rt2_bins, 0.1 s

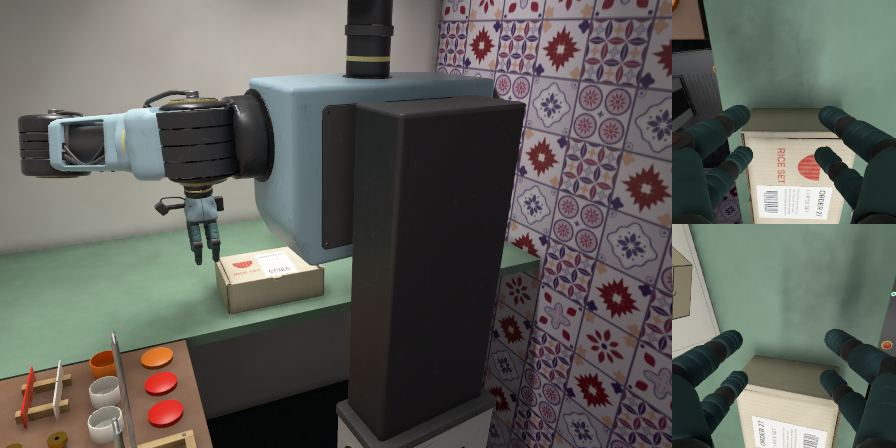R 426 -205 136, 26 -3 -96, -96 12 -26, 60, tips 18 -38 131, 19 38 131, -19 38 131, -19 -38 131. L 465 144 145, 1 -1 -100, 99 -12 1, 50, tips 18 33 131, 19 -33 131, -19 -34 131, -19 34 131. Base. Camera -526 389 607, 80 -47 -37, -50 -86 1

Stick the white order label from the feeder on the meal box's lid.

0 128 128 128 128 128 128 117 128 128 128 128 128 128 128 128 128 128 128 128 130 137 129 128 128 128 139 128 128 128 128 128 128 128 128 128 128 128 128 128 128 128
